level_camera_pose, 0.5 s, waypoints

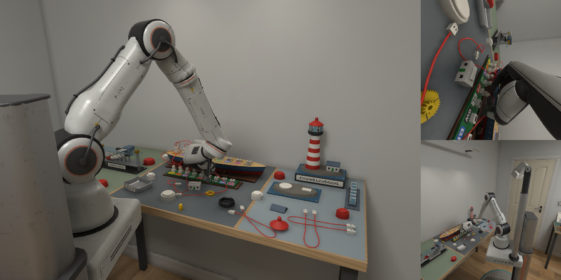R -41 492 1192, 26 68 68, -89 -9 44, 6, tips 24 46 155, 25 86 156, 9 61 103, -14 57 93, -31 57 79. Base. Camera 534, -1 29 96, 100 2 0
R490623548526568568411491544006t500500500i500500500m500500500r500500500l500500500 B500500500

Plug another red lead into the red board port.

R489622547526569568411491544007t501501500i500502500m500500502r500500502l501500503 B500499500
